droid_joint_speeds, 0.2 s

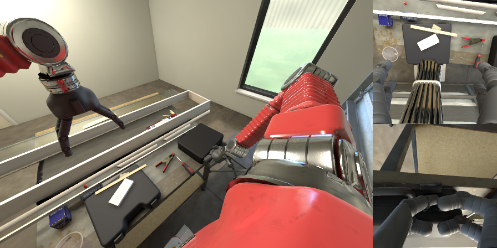R joints -39 99 -28 120 154 28 -152, 297 -477 38, 53 2 -85, -5 100 0, 0, tips 1 -1 147, 18 11 108, -18 12 108, -18 -12 108. L joints 106 6 -86 83 -76 97 -11, 467 -63 419, 0 0 -100, 0 -100 0, 126, tips 18 74 147, 18 -74 147, -18 -74 147, -18 74 147. Torso joints 481. Camera 83 -61 685, 53 -55 -64, -72 -70 0

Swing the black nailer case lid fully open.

[-0.02, 0.27, -0.08, 0.13, -0.17, 0.09, 0.37, 1.00, 0.000, 0.000, 0.000, 0.000, 0.000, 0.000, 0.000, 0.000, 0.000, 0.000, 0.000, 0.000, -0.01, 0.01, 0.00, 0.01, 0.00, -0.01, 0.00, 0.00, 0.000, 0.000, 0.000, 0.000, 0.000, 0.000, 0.000, 0.000, 0.000, 0.000, 0.000, 0.000, 0.004]
